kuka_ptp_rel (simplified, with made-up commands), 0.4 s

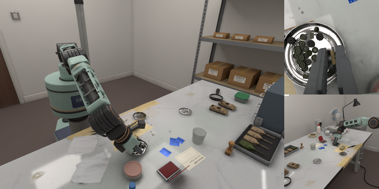R joints 15 79 9 32 26 68 74, 820 -39 -2, 16 53 -83, 98 -15 10, 11. Torso joints 35. Camera 1163 -355 484, -66 60 -44, 67 75 2

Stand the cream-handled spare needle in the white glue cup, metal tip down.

PTP_REL {A1 -0.08, A2 0.09, A3 0.01, A4 -0.02, A5 0.00, A6 -0.01, A7 0.01}
GRIP(0.0)
